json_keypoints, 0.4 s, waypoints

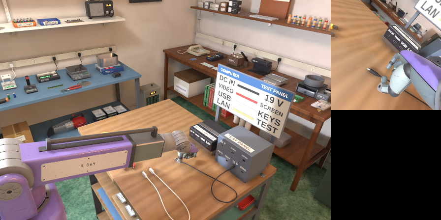R 713 29 30, -4 11 -99, 95 30 0, 8, tips 18 28 104, 18 67 105, 6 36 86, -9 31 78, -18 33 70. Base. Camera 107 -634 825, 51 69 -50, 81 -58 2
{"arm": {"points": [716.9, 16.1, 149.5, 699.1, 25.1, 30.3, 726.2, 33.6, 30.3], "thumb": [17.8, 28.4, 104.3], "index": [17.9, 67.3, 105.3], "middle": [6.0, 36.4, 86.4], "ring": [-9.0, 31.4, 78.4], "little": [-18.5, 32.6, 70.3]}, "base": [0.0, 0.0, 0.000]}

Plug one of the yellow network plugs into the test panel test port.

{"arm": {"points": [709.7, 33.7, 129.7, 692.4, 43.4, 10.5, 718.9, 51.4, 10.5], "thumb": [17.9, 28.5, 104.2], "index": [17.3, 67.8, 105.9], "middle": [5.8, 35.9, 86.0], "ring": [-9.1, 30.8, 77.2], "little": [-18.1, 32.8, 70.8]}, "base": [0.2, 0.0, 0.000]}
